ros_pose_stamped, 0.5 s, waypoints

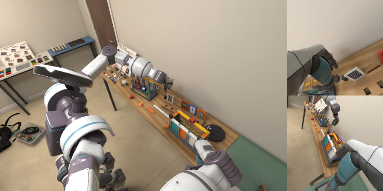R 431 -568 345, 0 0 -100, 71 70 0, 119, tips 21 -14 152, 30 130 154, 6 130 154. L 818 38 175, 1 19 -98, -98 -21 -5, 22, tips 21 -36 153, 30 -79 155, 5 -79 154. Camera 105 -689 1065, 39 62 -68, 78 -61 -11
right_pose: {position: {x: 0.4305, y: -0.5682, z: 0.3453}, orientation: {x: 0.385, y: 0.923, z: -0.002, w: 0.002}}
right_gripper: {position: 0.1190}
right_thumb: {thumb_x: 0.0214, thumb_y: -0.0137, thumb_z: 0.1519}
right_index: {index_x: 0.0299, index_y: 0.1297, index_z: 0.1536}
right_middle: {middle_x: 0.0058, middle_y: 0.1303, middle_z: 0.1545}
left_pose: {position: {x: 0.8179, y: 0.0378, z: 0.1754}, orientation: {x: -0.774, y: 0.626, z: 0.054, w: 0.076}}
left_gripper: {position: 0.0221}
left_thumb: {thumb_x: 0.0209, thumb_y: -0.0365, thumb_z: 0.1535}
left_index: {index_x: 0.0298, index_y: -0.0789, index_z: 0.1550}
left_middle: {middle_x: 0.0054, middle_y: -0.0790, middle_z: 0.1545}

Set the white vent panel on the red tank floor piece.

right_pose: {position: {x: 0.4302, y: -0.5681, z: 0.3438}, orientation: {x: 0.384, y: 0.923, z: 0.000, w: 0.001}}
right_thumb: {thumb_x: 0.0212, thumb_y: -0.0135, thumb_z: 0.1519}
right_index: {index_x: 0.0300, index_y: 0.1295, index_z: 0.1536}
right_middle: {middle_x: 0.0057, middle_y: 0.1302, middle_z: 0.1545}
left_pose: {position: {x: 0.8202, y: -0.0031, z: 0.1474}, orientation: {x: -0.773, y: 0.625, z: 0.069, w: 0.086}}
left_gripper: {position: 0.0224}
left_thumb: {thumb_x: 0.0209, thumb_y: -0.0366, thumb_z: 0.1535}
left_middle: {middle_x: 0.0054, middle_y: -0.0791, middle_z: 0.1544}
